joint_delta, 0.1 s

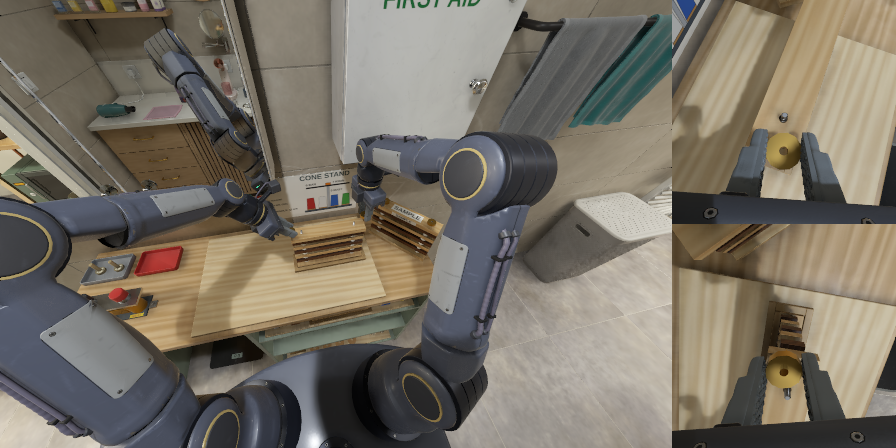R joints -19 31 -18 86 -12 65 -97, 509 -204 220, 0 0 -100, -96 -27 0, 27. L joints -8 29 5 101 14 39 107, 489 32 221, 15 -55 -82, -96 -27 0, 25. Torso joints 513. Base. Camera 49 -16 743, 63 -13 -76, -20 -98 0

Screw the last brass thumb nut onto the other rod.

R493501501505499498509491 L500500500500500500500492 B500500500
